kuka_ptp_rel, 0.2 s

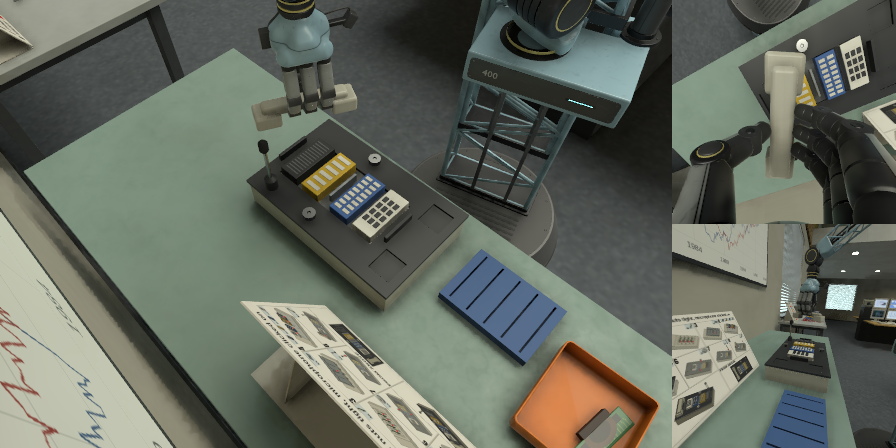R joints 31 15 -2 108 0 56 -80, 548 -313 279, 0 -1 -100, 68 73 0, 26, tips 0 -29 175, 30 21 178, 0 21 178, -30 21 178. Torso joints 482. Base. Camera 1115 102 899, -46 -30 -84, -50 87 -3

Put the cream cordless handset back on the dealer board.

PTP_REL {A1 -3.35, A2 -1.26, A3 2.39, A4 1.61, A5 -0.72, A6 0.05, A7 0.77}
GRIP(11.7)
